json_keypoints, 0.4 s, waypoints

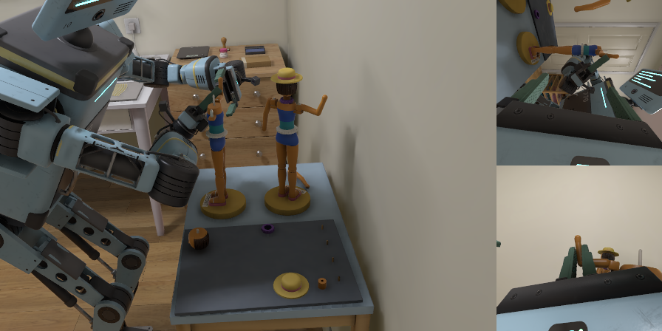R 443 110 317, 71 22 67, -7 -92 38, 11. L 442 271 243, -12 -99 -6, -22 -4 97, 110. Base. Camera 595 -1066 741, -6 87 -49, 100 4 -5
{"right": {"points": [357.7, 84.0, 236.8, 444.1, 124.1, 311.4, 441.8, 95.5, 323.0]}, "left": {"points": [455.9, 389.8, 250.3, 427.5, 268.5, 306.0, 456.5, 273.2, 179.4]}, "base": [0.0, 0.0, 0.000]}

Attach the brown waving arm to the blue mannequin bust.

{"right": {"points": [357.4, 84.1, 231.0, 443.9, 123.2, 305.8, 442.0, 96.3, 316.5]}, "left": {"points": [456.0, 389.4, 251.7, 427.4, 267.5, 305.9, 456.6, 273.7, 179.4]}, "base": [0.0, 0.1, 0.000]}
